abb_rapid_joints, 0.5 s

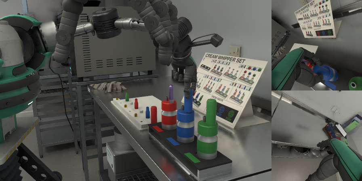R joints 121 96 -74 122 -91 100 -146, 339 -403 398, -1 0 -100, 98 -19 -1, 96, tips 15 -12 123, 21 106 124, 4 106 125, -13 107 122, -28 104 102. L joints 106 16 -104 76 74 -104 121, 559 104 209, 0 0 -100, -42 -91 0, 22, tips 15 -26 125, 24 -64 126, 7 -64 126, -10 -40 66, -22 -40 59. Torso joints 349. Base. Camera 351 -692 426, 5 97 -25, 100 -6 -3
T_ROB_R: MoveAbsJ [121.4,95.9,-74.5,121.6,-90.8,100.1,-146.1], vmax, fine, tool0;
T_ROB_R: g_MoveTo 96.0;
T_ROB_R: Set_thumb [15.0,-12.0,123.1];
T_ROB_R: Set_index [21.1,105.6,124.2];
T_ROB_R: Set_middle [4.0,106.3,125.3];
T_ROB_R: Set_ring [-12.5,106.7,121.6];
T_ROB_R: Set_little [-28.1,104.4,102.2];
T_ROB_L: MoveAbsJ [105.7,16.3,-104.1,76.0,74.1,-103.5,120.7], vmax, fine, tool0;
T_ROB_L: g_MoveTo 22.4;
T_ROB_L: Set_thumb [15.1,-26.3,124.5];
T_ROB_L: Set_index [24.1,-63.7,125.8];
T_ROB_L: Set_middle [6.6,-63.8,125.8];
T_ROB_L: Set_ring [-9.7,-40.3,65.9];
T_ROB_L: Set_little [-21.5,-39.5,59.2];
Set_torso [349.0];
Set_base [0.0,0.0,0.0];

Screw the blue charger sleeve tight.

T_ROB_R: MoveAbsJ [121.3,95.9,-74.5,121.7,-90.9,100.0,-146.0], vmax, fine, tool0;
T_ROB_L: MoveAbsJ [107.2,29.5,-104.8,93.6,65.8,-84.1,95.2], vmax, fine, tool0;
T_ROB_L: g_MoveTo 4.1;
T_ROB_L: Set_thumb [17.2,-49.0,116.8];
T_ROB_L: Set_index [22.1,-50.6,121.4];
T_ROB_L: Set_middle [5.9,-53.3,120.6];
T_ROB_L: Set_ring [-9.7,-40.2,60.5];
T_ROB_L: Set_little [-20.4,-39.5,55.9];
